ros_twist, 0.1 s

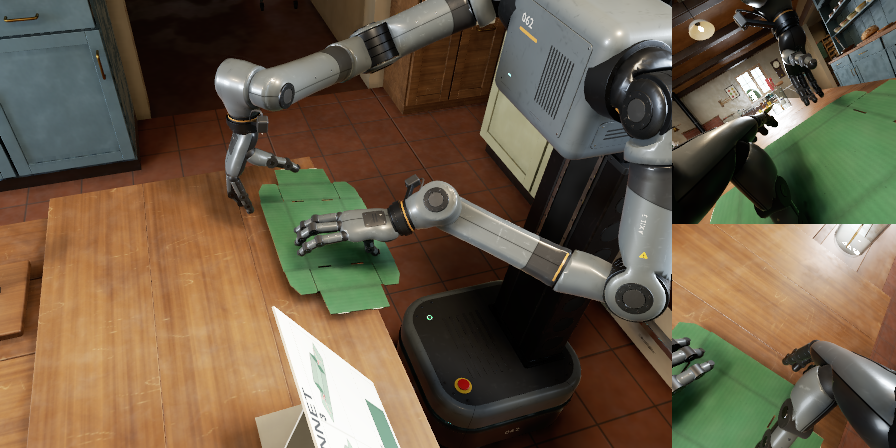R 612 -72 96, -60 7 -80, 80 2 -60, 96, tips 17 -17 120, 29 106 124, 6 108 124, -18 109 120. L 512 57 28, 41 -17 -90, -90 6 -42, 96, tips 17 37 106, 32 -129 106, 6 -131 108, -20 -130 104. Base. Camera 733 749 799, -22 -68 -70, -96 27 3

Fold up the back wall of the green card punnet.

right_twist: {linear: {x: 0.027, y: 0.025, z: 0.002}, angular: {x: 0.02, y: 0.08, z: 0.02}}
right_gripper: {position: 0.096}
right_thumb: {thumb_x: 0.000, thumb_y: 0.000, thumb_z: 0.000}
right_index: {index_x: 0.000, index_y: 0.000, index_z: 0.000}
right_middle: {middle_x: 0.000, middle_y: 0.000, middle_z: 0.000}
right_ring: {ring_x: 0.002, ring_y: -0.012, ring_z: 0.001}
left_twist: {linear: {x: -0.001, y: 0.000, z: -0.013}, angular: {x: 0.00, y: 0.00, z: 0.00}}
left_gripper: {position: 0.096}
left_thumb: {thumb_x: 0.000, thumb_y: 0.000, thumb_z: 0.000}
left_index: {index_x: 0.000, index_y: 0.000, index_z: 0.000}
left_middle: {middle_x: 0.000, middle_y: 0.000, middle_z: 0.000}
left_ring: {ring_x: 0.000, ring_y: 0.000, ring_z: 0.000}
cmd_vel: {linear: {x: 0.000, y: 0.000}, angular: {z: 0.00}}
